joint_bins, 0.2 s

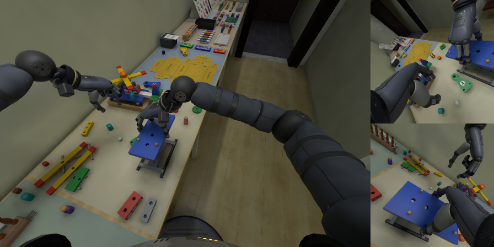R joints 67 14 -73 96 73 -65 6, 452 117 162, -13 4 -99, 30 96 0, 91, tips 15 -7 124, 23 99 125, 7 100 125, -10 43 56, -22 42 51. L joints 70 68 -65 105 92 -61 -13, 530 280 223, 1 0 -100, -69 72 0, 46, tips 15 -17 124, 24 -77 125, 6 -77 125, -10 -41 66, -22 -39 59. Torso joints 676. Base. Head 0 52. Camera 126 0 621, 62 0 -78, 0 -100 0

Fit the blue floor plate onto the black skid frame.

127 128 128 128 127 129 128 201 128 127 128 128 128 128 128 128 128 128 128 128 128 128 128 128 128 128 128 128 128 128 122 128 128 128 128 128 128 128 128 128 128 128 128 128 128 128 128 128 128 128 128 128
